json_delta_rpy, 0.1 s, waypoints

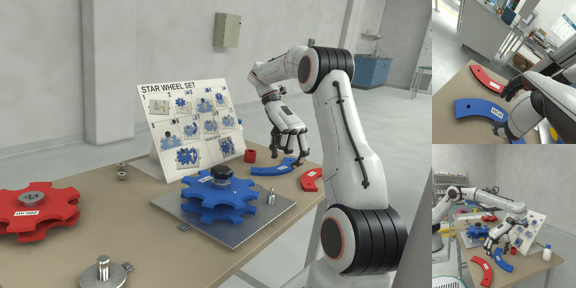R 472 -376 50, 0 -1 -100, -100 3 0, 66, tips 21 22 177, 33 110 178, 9 110 178, -14 57 93, -30 55 85. Base. Camera -102 565 447, 66 -68 -33, -69 -71 10

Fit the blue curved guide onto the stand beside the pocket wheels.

{"arm": {"position": {"x": 0.3, "y": 0.4, "z": -2.1}, "rotation": {"roll": -0.2, "pitch": 0.1, "yaw": 0.7}, "grip": 0.47, "thumb": {"thumb_x": 0.1, "thumb_y": 2.0, "thumb_z": 0.0}, "index": {"index_x": 0.0, "index_y": -1.9, "index_z": 0.0}, "middle": {"middle_x": 0.0, "middle_y": -2.0, "middle_z": 0.0}, "ring": {"ring_x": -0.1, "ring_y": 0.1, "ring_z": -0.5}, "little": {"little_x": -0.1, "little_y": 0.5, "little_z": -0.6}}, "base": {"forward": -0.2, "left": -0.2, "turn_left": 0.0}}
